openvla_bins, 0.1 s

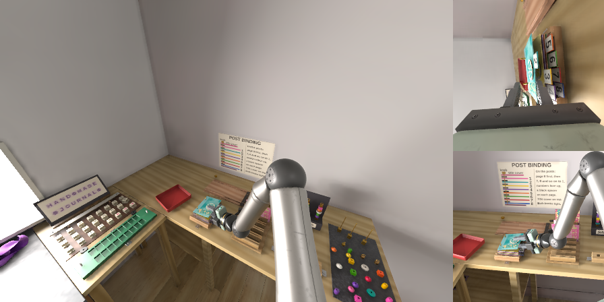R -84 320 809, -65 -3 76, 27 92 27, 34. Base. Camera 736, 0 -89 -46

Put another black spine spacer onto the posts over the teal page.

130 129 126 118 131 124 78 128 128 128
